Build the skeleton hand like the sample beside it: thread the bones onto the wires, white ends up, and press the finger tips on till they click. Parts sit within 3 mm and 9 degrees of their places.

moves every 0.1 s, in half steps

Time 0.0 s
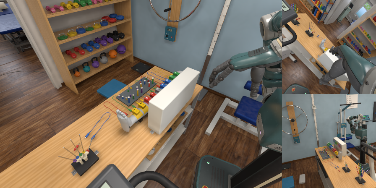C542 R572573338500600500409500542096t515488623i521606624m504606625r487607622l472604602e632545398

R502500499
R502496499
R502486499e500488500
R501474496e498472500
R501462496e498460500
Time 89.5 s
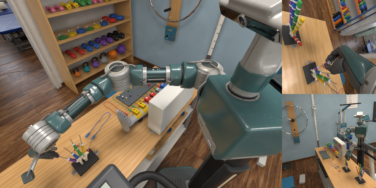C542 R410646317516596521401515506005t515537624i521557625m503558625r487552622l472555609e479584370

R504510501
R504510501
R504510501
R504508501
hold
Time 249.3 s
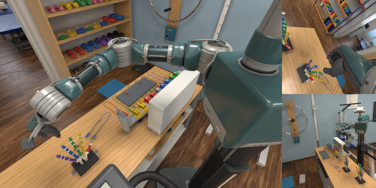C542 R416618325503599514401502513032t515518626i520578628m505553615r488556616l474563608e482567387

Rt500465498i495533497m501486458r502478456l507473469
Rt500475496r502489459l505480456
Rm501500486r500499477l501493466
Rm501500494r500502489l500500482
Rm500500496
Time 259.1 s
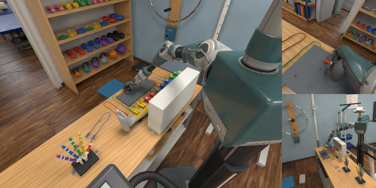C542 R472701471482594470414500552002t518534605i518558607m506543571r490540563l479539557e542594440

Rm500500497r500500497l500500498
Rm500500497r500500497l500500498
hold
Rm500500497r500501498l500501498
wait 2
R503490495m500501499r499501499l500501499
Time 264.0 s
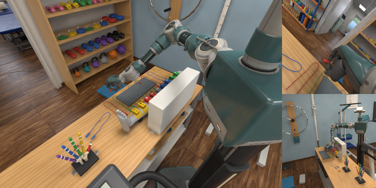C542 R451659435475597507410474536002t518534606i519558608m506544565r490541558l478541552e546569447

R490436465511500505500e501488502
R495440470512500503500
R496446472510500502500
R499456477508500502500
R500466484506500501500
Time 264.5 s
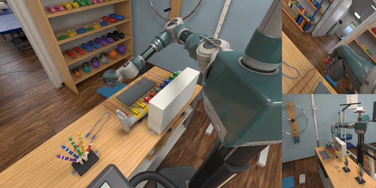C542 R448644427472594517411468533002t518534606i519558608m506544565r490541558l478541552e547567448

R501478488504500501500
R501488494
R501494496
hold
R503498497
hold
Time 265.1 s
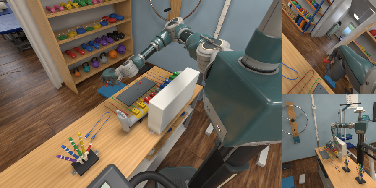C542 R448640426471594519411466532002t518534606i519558608m506544565r490541558l478541552e547567448

R502498492502500500500
R498498475508498502500
R491496451512496503500
R486496422517496504500e440516483
R483496401523496506500
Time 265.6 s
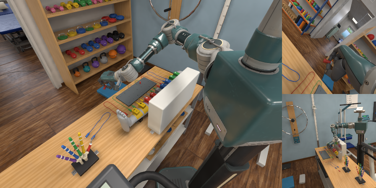C542 R447639419470592524411463528002t518534606i519558608m506544565r490541558l478541552e540569446

R481496392527494507500
R483498391527494507500
R483496393527494507500
R483496393525496506500e406534436
R482498395525496506500e409532426
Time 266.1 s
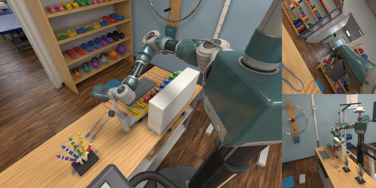C542 R440638389462581545413452513002t518534606i519558608m506544565r490541558l478541552e515579432

R484502397528494505500e418532423
R494516404526494504500e431540418
R506534415523494506500e447544421
R520554433521496505500e464550429
R526566451519496505500e478552439
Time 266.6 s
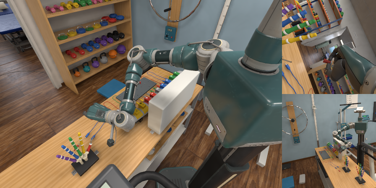C542 R439643368456568559415448498002t518534606i519558608m506544565r490541558l478541552e498590411

R522568460517496504500e486550445
R512562466514496503500e492544449
R503548472510498502500e493530459
R495532480506498501500
R497516489
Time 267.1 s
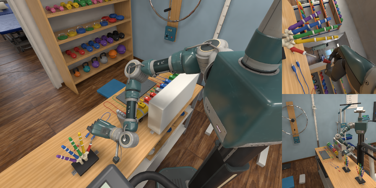C542 R441659359453558566417446488002t518534606i519558608m506544565r490541558l478541552e496600399

hold
hold
hold
hold
R500498498
R500498500
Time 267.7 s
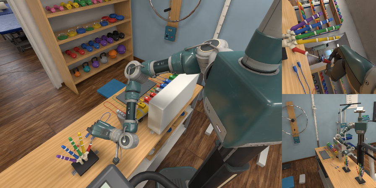C542 R441660358453559566417446488002t518534606i519558608m506544565r490541558l478541552e496600399

R500498500
hold
hold
hold
R501502496
R499504494
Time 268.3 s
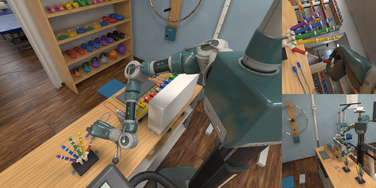C542 R441660358453559566417446488002t518534606i519558608m506544565r490541558l478541552e496600399

R498506491
R498508491500502500500
R498508491
R498508491
R498508493
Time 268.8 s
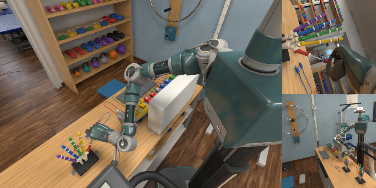C542 R439662357453559566417446489002t518534606i519558608m506544565r490541558l478541552e496602396

R498508493t501502499r500501499
R498508493
R496508493
R496508491
hold
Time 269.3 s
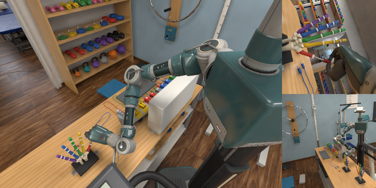C542 R438665355453559566416446489002t518534606i519558608m506544565r490542557l478541552e496604394

hold
hold
R497506495
R494512490
R495516488
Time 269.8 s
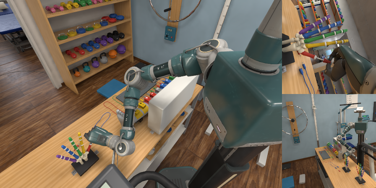C542 R437667354453559566417446489002t518534606i519558607m506544565r490542557l478541552e496605392

R495514488i500497499
Rt500501500i500499500
Rt500499500i500501500
Rt500498500i500501500
Rt500498500i500502500
